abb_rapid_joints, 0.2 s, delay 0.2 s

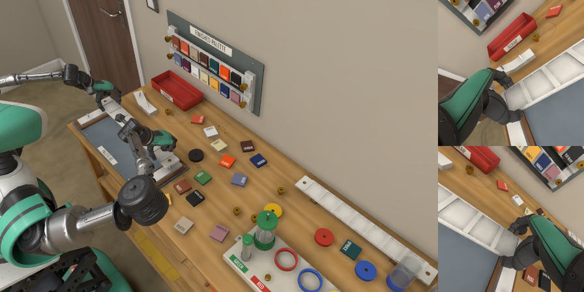R joints 133 38 -114 116 71 -66 82, 534 -71 70, 0 1 -100, 100 1 0, 55, tips 15 13 125, 23 82 125, 6 82 125, -10 43 56, -22 42 51. L joints 116 78 -96 119 70 -67 46, 533 292 71, 0 0 -100, -100 -1 0, 55, tips 15 -12 124, 24 -82 125, 7 -82 125, -10 -43 56, -22 -42 51. Torso joints 164. Base. Camera 104 -862 1042, 46 51 -73, 74 -67 -1
T_ROB_R: MoveAbsJ [133.0,38.4,-114.3,115.8,71.2,-66.4,82.3], vmax, fine, tool0;
T_ROB_R: g_MoveTo 54.5;
T_ROB_R: Set_thumb [14.9,12.6,124.5];
T_ROB_R: Set_index [23.3,82.2,125.5];
T_ROB_R: Set_middle [6.3,82.1,125.0];
T_ROB_R: Set_ring [-10.0,42.7,55.9];
T_ROB_R: Set_little [-21.8,41.9,51.1];
T_ROB_L: MoveAbsJ [116.1,77.7,-96.3,119.1,69.6,-67.2,46.4], vmax, fine, tool0;
T_ROB_L: g_MoveTo 54.7;
T_ROB_L: Set_thumb [15.5,-12.1,124.5];
T_ROB_L: Set_index [23.6,-81.7,125.4];
T_ROB_L: Set_middle [6.8,-81.9,125.2];
T_ROB_L: Set_ring [-10.5,-42.7,55.7];
T_ROB_L: Set_little [-21.8,-41.7,50.9];
Set_torso [163.6];
Set_base [0.0,0.0,0.0];

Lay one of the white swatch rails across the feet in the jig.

T_ROB_R: MoveAbsJ [133.8,38.4,-115.5,116.9,71.1,-65.9,83.3], vmax, fine, tool0;
T_ROB_R: g_MoveTo 39.7;
T_ROB_R: Set_thumb [14.3,35.5,120.6];
T_ROB_R: Set_index [22.4,70.2,124.4];
T_ROB_R: Set_middle [6.0,71.1,122.5];
T_ROB_R: Set_ring [-10.1,43.0,55.6];
T_ROB_R: Set_little [-21.2,41.1,51.3];
T_ROB_L: MoveAbsJ [115.8,78.8,-96.3,120.5,69.2,-67.3,46.8], vmax, fine, tool0;
T_ROB_L: g_MoveTo 39.4;
T_ROB_L: Set_thumb [16.1,-33.3,121.4];
T_ROB_L: Set_index [22.5,-70.6,124.3];
T_ROB_L: Set_middle [6.2,-70.8,123.1];
T_ROB_L: Set_ring [-10.7,-43.0,55.2];
T_ROB_L: Set_little [-21.1,-41.3,51.1];
Set_base [0.1,0.1,0.0];
